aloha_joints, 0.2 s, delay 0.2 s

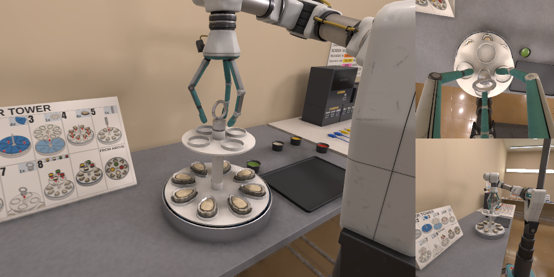R joints 109 35 -88 114 -73 95 26, 382 -48 1079, 0 0 -100, -59 -81 0, 63, tips 0 -38 199, 33 19 199, -33 19 199. Torso joints 347. Base. Camera 14 366 1253, 65 -66 -38, -71 -71 1
[1.899, 0.612, -1.535, 1.990, -1.276, 1.665, 0.457, 0.36, 0.000, -0.038, 0.199, 0.033, 0.019, 0.199, -0.033, 0.019, 0.199, 0.347, 0.000, 0.000, 0.000]

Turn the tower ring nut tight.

[1.928, 0.720, -1.498, 2.012, -1.238, 1.725, 0.389, 0.36, 0.000, -0.037, 0.199, 0.032, 0.019, 0.199, -0.033, 0.019, 0.199, 0.347, 0.000, 0.000, 0.000]
